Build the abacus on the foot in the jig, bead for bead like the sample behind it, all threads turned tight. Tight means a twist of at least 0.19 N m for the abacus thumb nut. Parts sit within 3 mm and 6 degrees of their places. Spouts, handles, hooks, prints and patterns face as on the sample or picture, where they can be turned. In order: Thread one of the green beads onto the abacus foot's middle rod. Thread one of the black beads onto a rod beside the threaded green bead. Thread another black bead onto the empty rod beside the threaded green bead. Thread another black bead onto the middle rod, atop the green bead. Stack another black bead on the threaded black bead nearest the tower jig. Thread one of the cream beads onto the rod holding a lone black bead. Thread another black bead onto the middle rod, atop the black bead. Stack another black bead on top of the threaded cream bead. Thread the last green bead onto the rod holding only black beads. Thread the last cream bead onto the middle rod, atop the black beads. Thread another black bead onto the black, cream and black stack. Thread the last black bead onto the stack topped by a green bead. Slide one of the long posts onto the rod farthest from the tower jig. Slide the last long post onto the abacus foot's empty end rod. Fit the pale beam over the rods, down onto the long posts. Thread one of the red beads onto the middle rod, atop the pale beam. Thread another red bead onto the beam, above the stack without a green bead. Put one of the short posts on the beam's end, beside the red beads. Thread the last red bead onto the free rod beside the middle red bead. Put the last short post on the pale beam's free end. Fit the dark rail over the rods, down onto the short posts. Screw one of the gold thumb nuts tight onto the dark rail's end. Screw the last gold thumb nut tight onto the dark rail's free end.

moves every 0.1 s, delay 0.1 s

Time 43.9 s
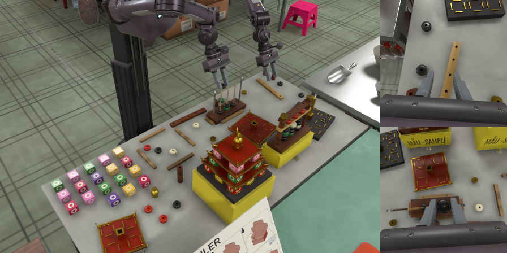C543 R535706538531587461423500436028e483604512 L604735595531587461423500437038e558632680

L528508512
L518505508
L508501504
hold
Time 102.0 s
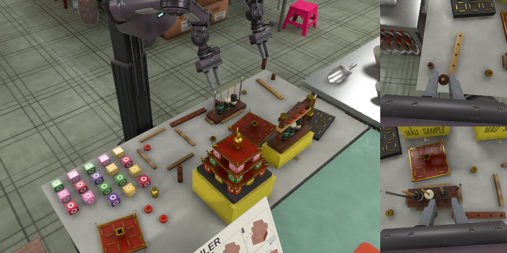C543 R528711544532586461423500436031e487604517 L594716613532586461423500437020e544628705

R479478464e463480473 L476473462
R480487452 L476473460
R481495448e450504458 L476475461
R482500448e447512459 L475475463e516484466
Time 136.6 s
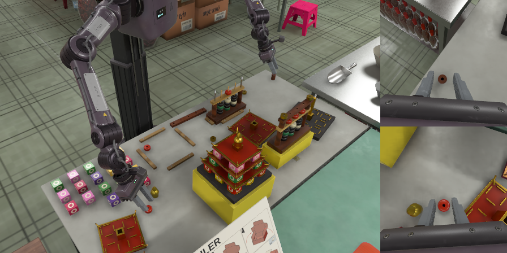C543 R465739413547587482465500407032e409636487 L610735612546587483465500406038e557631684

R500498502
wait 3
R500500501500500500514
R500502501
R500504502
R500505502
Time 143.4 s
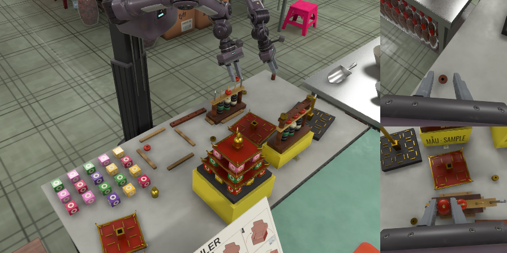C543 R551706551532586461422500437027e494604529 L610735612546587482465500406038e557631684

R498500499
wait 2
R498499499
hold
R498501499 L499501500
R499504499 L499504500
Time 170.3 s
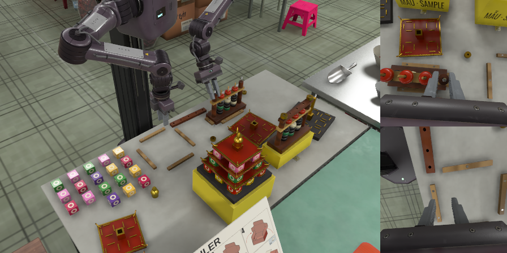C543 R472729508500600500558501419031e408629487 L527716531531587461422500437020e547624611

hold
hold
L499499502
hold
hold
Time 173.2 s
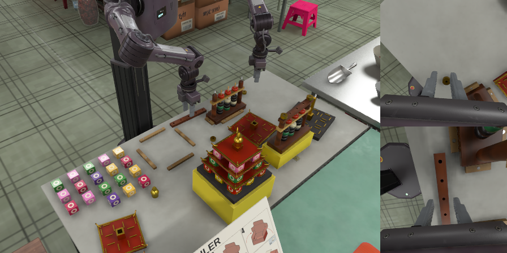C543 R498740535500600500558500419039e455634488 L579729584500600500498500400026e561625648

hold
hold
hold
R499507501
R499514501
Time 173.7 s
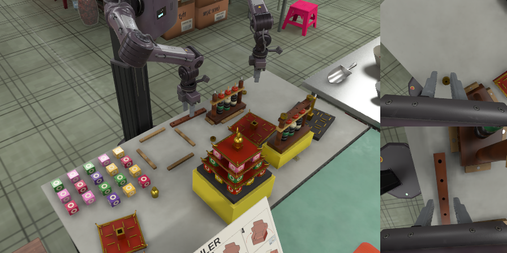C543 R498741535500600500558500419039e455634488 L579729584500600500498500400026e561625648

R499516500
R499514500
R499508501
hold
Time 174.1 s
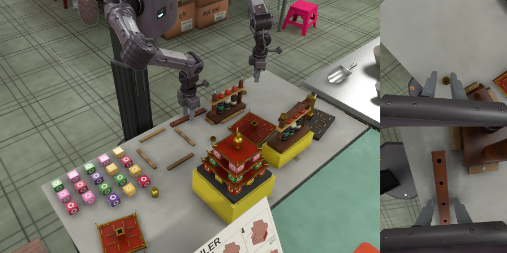C543 R498747535499600500558500419039e456637489 L579729584500600500498500400026e561625648

hold
hold
R499499500500500500461
hold
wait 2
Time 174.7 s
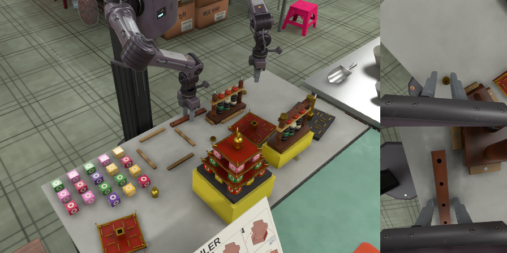C543 R498748535500600500558500419039e457637489 L579729584500600500498500400026e561625648

hold
hold
hold
hold
R500489501
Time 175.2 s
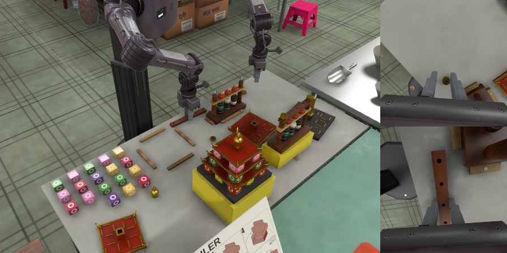C543 R498748535500600500558500419021e457637489 L579729584500600500498500400026e561625648

R502478502
R508467504500499500500
R513460506
R520457507500499500500e512477505 Le500500497
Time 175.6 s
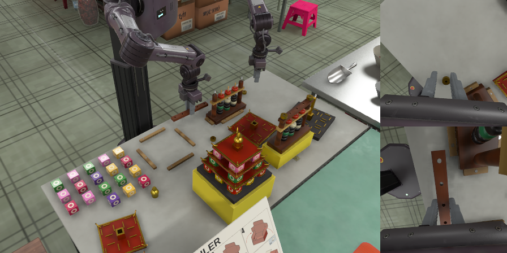C543 R500737536500600500559500419021e456633488 L579729584500600500498500400026e561625648

R524458508500498500500e517477508
R526460509
R527461510500499500500e520474513
R530462509500499500500e522467517
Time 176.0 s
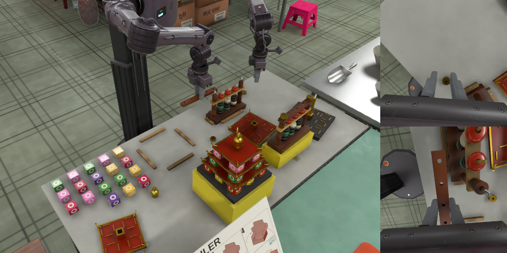C543 R510721539500600500560500420021e462624491 L579729584500600500498500400026e561624647

R531465509500498500500e522466520 L499499501
R535469509e523473522
R538475508500499500500
R538485507500499500500
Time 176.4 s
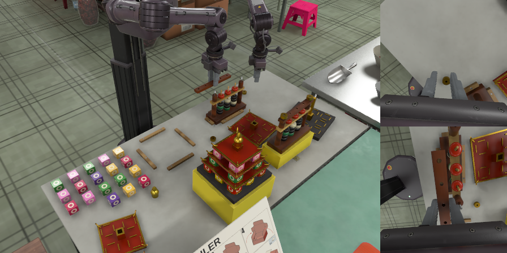C543 R526704543500600500562500422021e471610499 L579729584500600500498500400026e561624648

R535494506500499499500
R526500504
R517502502
R508501501
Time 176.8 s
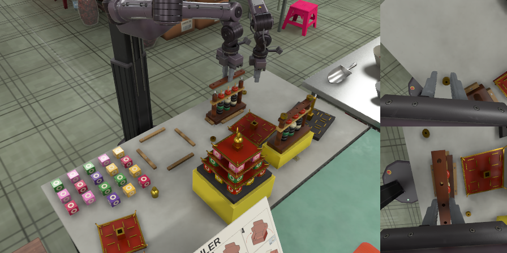C543 R540702545500600500563500422021e480608507 L579729584500600500498500400026e561625648

hold
hold
hold
hold
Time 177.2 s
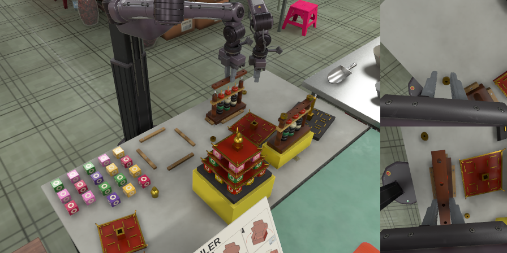C543 R542703545500600500563500422021e482609508 L579729584500600500498500400026e561624648

hold
R498500499
hold
hold
R498499500
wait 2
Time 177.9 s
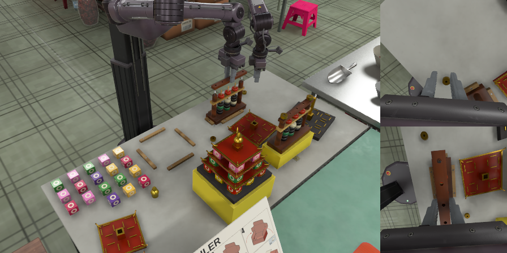C543 R541703545500600500563500422021e481609508 L579729584500600500498500400026e561625648

R498503500
R498506501
R498507501
R498506500
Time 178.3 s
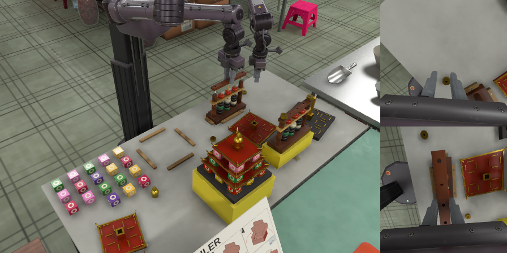C543 R541704545500600500563500422021e482610508 L579729584500600500498500400026e561625648

R498504500
R499503500
R499503500
R498503500
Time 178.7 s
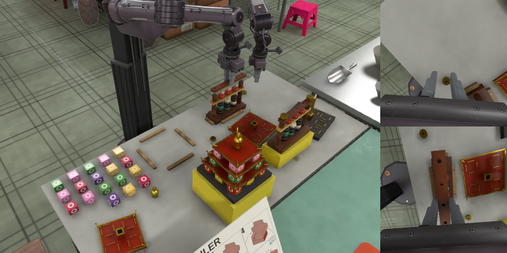C543 R541707545500600500563500422021e482611508 L579729584500600500498500400026e561625648

hold
R499500500
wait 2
R498501500502500500500
R498502499505500500500
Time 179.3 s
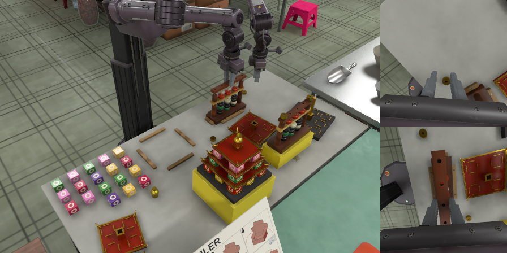C543 R541708545500600500563500422021e482612508 L579729584500600500498500400026e561625648

R498504499
R499505499502500500500
R499506500
R499506501499500500500
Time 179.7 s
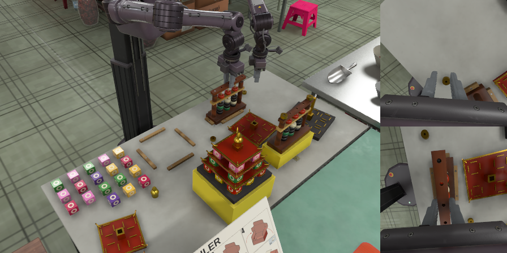C543 R541709545500600505563504422021e481613506 L579729584500600500498500400026e561625648

R499505501497500500500
R499504501495500500500
R499502501496500499500
hold
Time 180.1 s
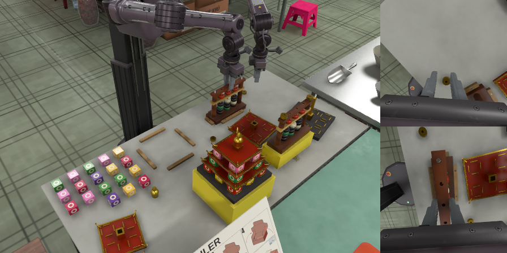C543 R541712545500600503563502422021e483614508 L579729584500600500498500400026e561625648

hold
hold
R499499500500500500511
hold
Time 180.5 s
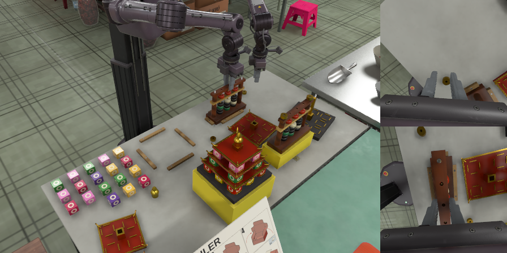C543 R541712545500600500563500422021e483614508 L579729584500600500498500400026e561625648

hold
hold
hold
hold
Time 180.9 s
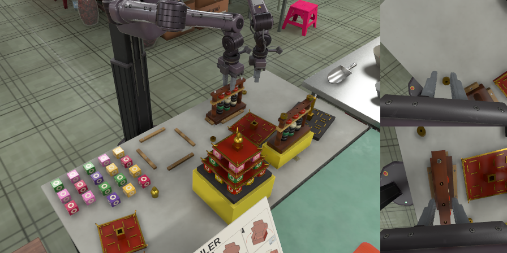C543 R541712545500600500563500422032e483614508 L579729584500600500498500400026e561625648

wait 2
R498490499500500500506 L491506498500497500516
R496480495500499500500 L483513497500494500500
R490474484500497500500 L476518495500491500500
R483474472500494500500 L474519494499490500500
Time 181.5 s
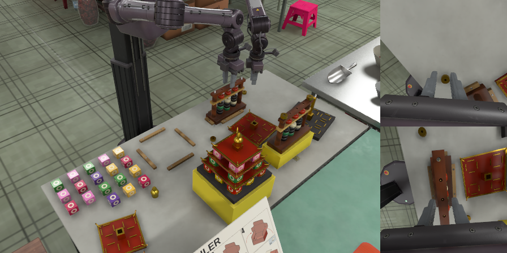C543 R541708544500600500563500423032e482612507 L576732584500600500503500400026e561627647

R479483464500493500500 L478517495500492500500
R476496460500492501500e472493482 L485511497500494500500
R475507459500492501500 L492505498
R476514461500492500500
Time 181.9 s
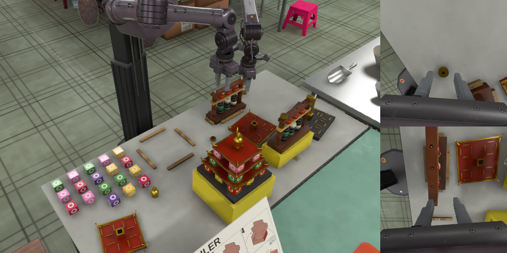C543 R531702527500600500572500431038e469607499 L567740581500600500516500401042e561632645

R477522465500492500500
R476527468500492500500
R477531472499492500500
R478533475499492500500
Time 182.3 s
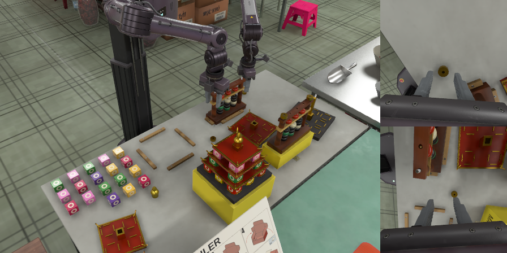C543 R521712512500600500580500440038e458611492 L567740581500600500516500401042e561632645

R481532480500493500500e490520492
R483530486500495500500e491520493
R488523492500497500500e496515496
R492516496
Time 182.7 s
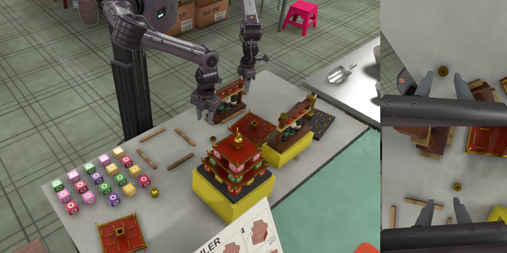C543 R513726504500600500585500448038e452618488 L567740581500600500516500401042e561632645

R496507499
hold
hold
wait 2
R500499502
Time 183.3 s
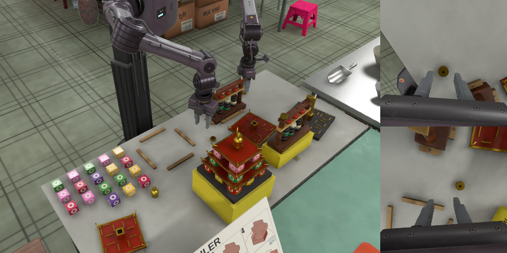C543 R512729503500600500586500448038e451621487 L566740581500600500516500401042e561632645

hold
R500499502
hold
hold
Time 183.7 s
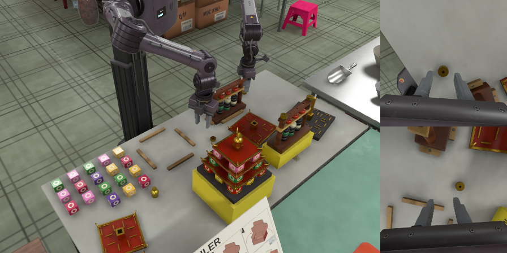C543 R513729503500600500586500448038e451621487 L567740581500600500516500401042e561632645

hold
L499507502
L499515502
L500517501
L500515501
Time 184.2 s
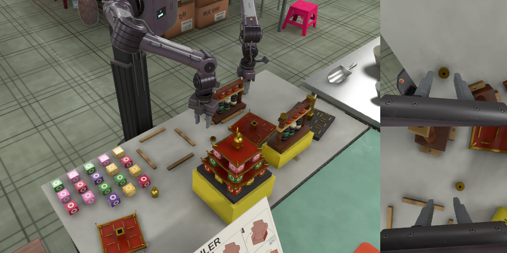C543 R513729503500600500586500448038e451621487 L566742581500600500515500401042e561634644

L500508502
hold
L499499501
hold
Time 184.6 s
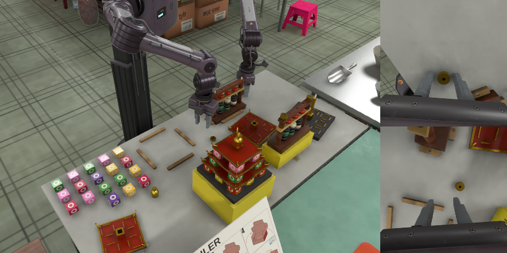C543 R513729503500600500586500448038e451621487 L567747581500600500516500401042e561637643

L499499501500500500460
L499499501500500500460
L499499501500500500460
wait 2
L500500501500500500468
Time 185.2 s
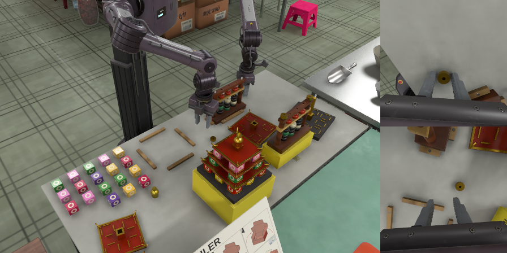C543 R513729503500600500586500448038e451621487 L566747581500600500516500401025e561637643

hold
hold
L499500501
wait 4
L499489501
L499477500500498500500
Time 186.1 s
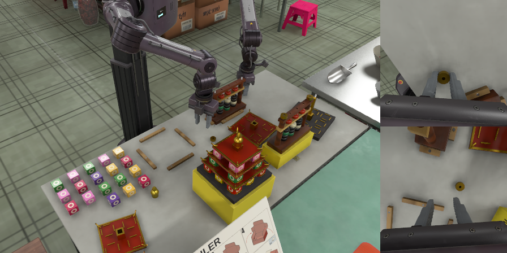C543 R513729503500600500586500448038e451621487 L567747581500600500516500401023e561637643

L498463497500494500500
L497454495500490500500e501478503
L496450493500488500500e500477501
L494450491500487500500e498477496
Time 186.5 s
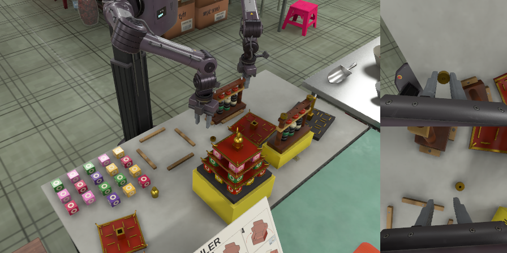C543 R513729503500600500586500448038e451621487 L566733580500600500524500403023e561629646

L494451488500487500500e496470491
L493453485500487500500e493465485
L491455481500488500500e491467482
L489459477500488500500e488470477
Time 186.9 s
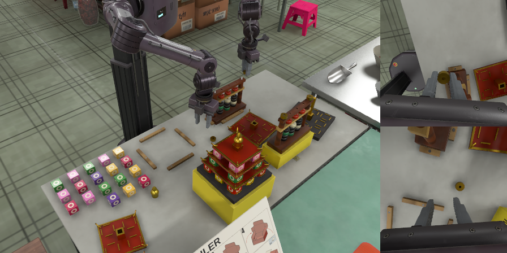C543 R513729503500600500586500448038e451621487 L564714575500600500540500409023e560616644

R499499501 L488468473500489501500e486476471
L488479471500491500500e485482469
L490491475500494500500e488492473
L493498483500497500500e492499480
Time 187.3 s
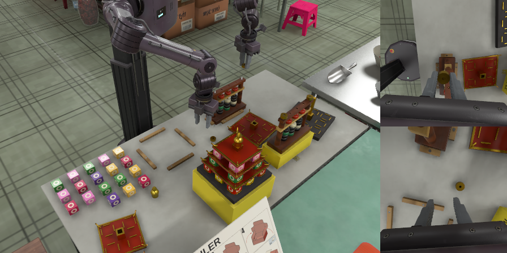C543 R512729503500600500586500448038e451621487 L559698562500600500557500418023e554605633

L496501493
hold
hold
hold
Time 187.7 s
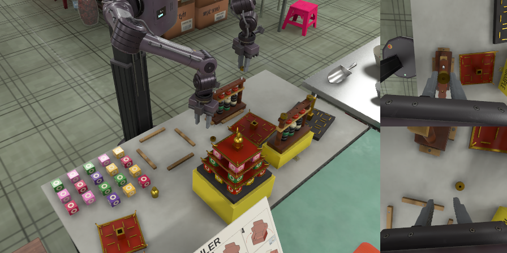C543 R513729503500600500586500448038e451621487 L557697557500600500559500419023e552604628

L499506501
L499513501
L500515501
L500513501
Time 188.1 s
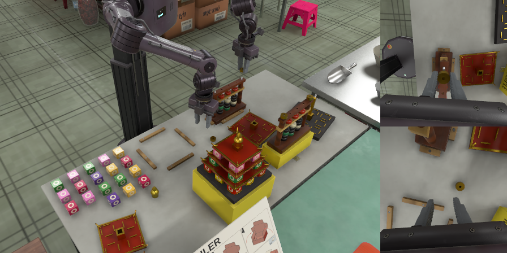C543 R512729503500600500586500448038e451621487 L557700557500600500559500419023e552606628

L499510502
L499506502
L499504502
L499504502
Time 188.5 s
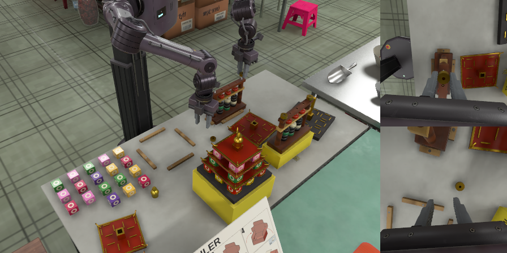C543 R513729503500600500586500448038e451621487 L557705557500600500559500419023e553609627

L500503502
L500502501
L500501501
hold
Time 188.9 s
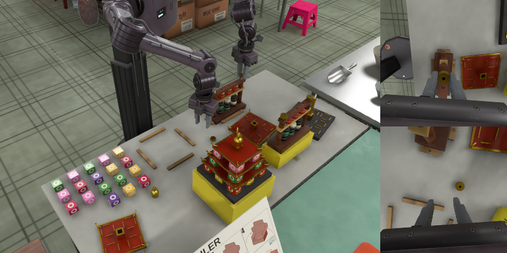C543 R513729503500600500586500448038e451621487 L557707557500600500559500419023e553610627

hold
L499499502
hold
L500501502
L500503502
L499504502
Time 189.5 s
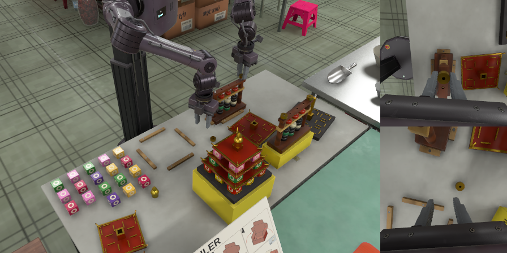C543 R512729503500600500586500448038e451621487 L557707557500600500559500419023e553610627

hold
L499501501500511500500
L499501501500531500500
L499500501500545500500e493488494
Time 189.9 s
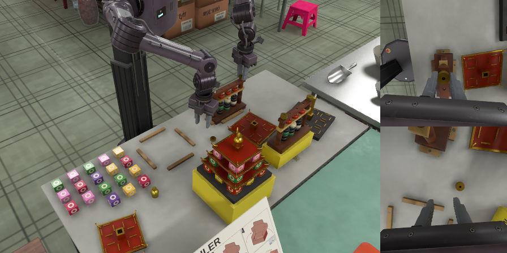C543 R512729503500600500586500448038e451621487 L557708557500600500548500412023e553610627

L499500501500550500500
L499500501500550500500
L499500501500550500500
L499500502500550500500
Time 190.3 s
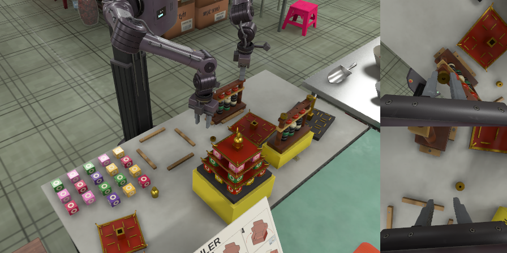C543 R513729503500600500586500448038e451621487 L557708557500600500476500403023e550605625

L499500502500550500500e495494495
L499500502500549500500e499500497
L500500502500549500500
L500500502500550500500e499502497
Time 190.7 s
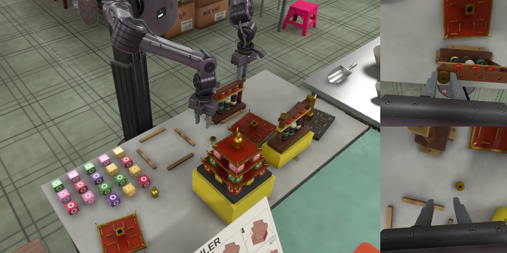C543 R513729503500600500586500448038e451621487 L557708557500600500416500445023e549601624

L500500501500550500500e502507498
L500500501500549500500
L500500502500549500500e499501497
L500500502500550500500e502506499
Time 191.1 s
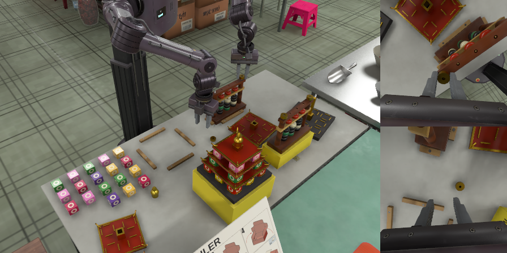C543 R513729503500600500586500448038e451621487 L557708557500600500402500518023e548601624

L500500501500550500500
L500500501500550500500e499501497
L500500502500549500500e501504498
L500500502500549500500e500503497
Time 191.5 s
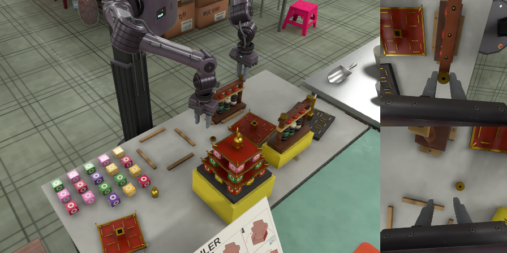C543 R512729503500600500586500448038e451621487 L557708557500600500440500580023e548601624

L500500501500550500500
L500500502500539500500
L500500502500519500500
hold
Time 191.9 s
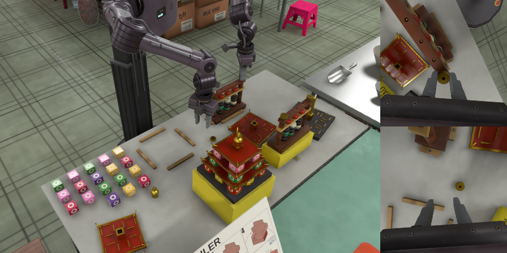C543 R512729503500600500586500448038e451621487 L557708557500600500498500600023e547599623

hold
L500500502500499500510
L500500501500499500509
hold
hold
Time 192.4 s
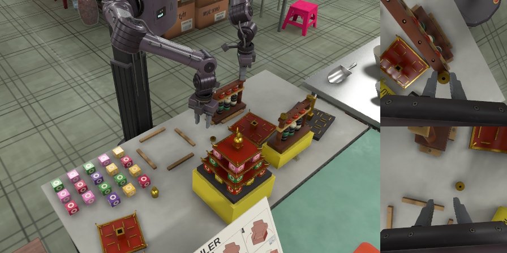C543 R512729503500600500586500448038e451621487 L557708557500600500499500600023e547599623

hold
hold
hold
L499499502
hold
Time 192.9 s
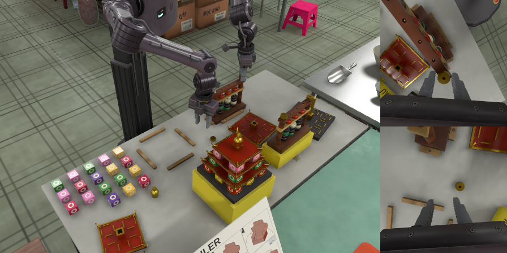C543 R512729503500600500586500448038e451621487 L557709557500600500499500600032e547599623

hold
L499500501500478500500
L499500501500456500500
L500500502500448500500
L500499503500447500500
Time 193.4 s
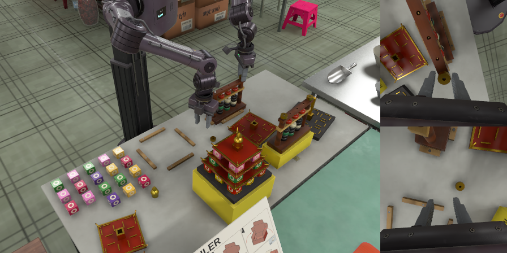C543 R512729503500600500586500448038e451621487 L557709557500600500467500594032e549602624

L499499502500447500500
L499499501500447499500
L499500501500447499500
L499500502500447500500
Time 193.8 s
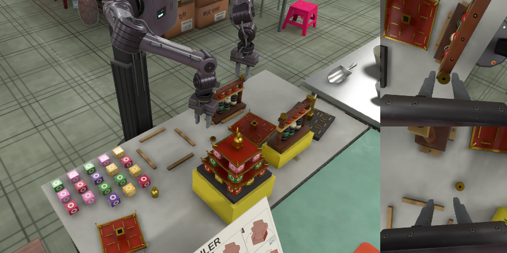C543 R513729503500600500586500448038e451621487 L557709557500600500409500542032e552608626

L499500502500447500500
L500499502500448500500e503512500
L500499502499447500500e501505499
L499499501500447500500e500503499
